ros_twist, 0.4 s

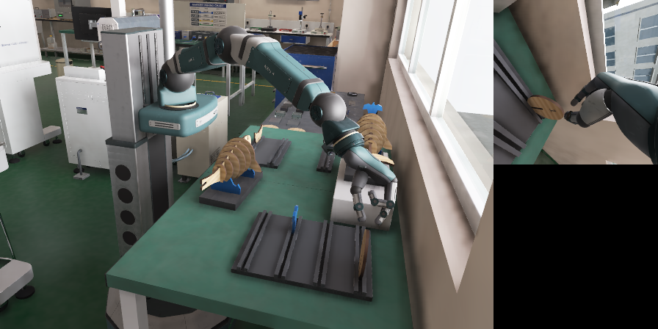R 711 -486 146, 1 -56 -83, 100 2 0, 7, tips 15 31 124, 16 63 126, 6 44 74. Base. Camera 650 -1203 541, -25 88 -40, 96 28 3

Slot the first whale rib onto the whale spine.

twist: {linear: {x: 0.000, y: 0.001, z: -0.068}, angular: {x: 0.00, y: 0.00, z: 0.00}}
gripper: {position: 0.007}
thumb: {thumb_x: 0.000, thumb_y: 0.000, thumb_z: 0.000}
index: {index_x: 0.000, index_y: 0.000, index_z: 0.000}
middle: {middle_x: 0.000, middle_y: 0.000, middle_z: 0.000}
cmd_vel: {linear: {x: 0.000, y: 0.000}, angular: {z: 0.000}}
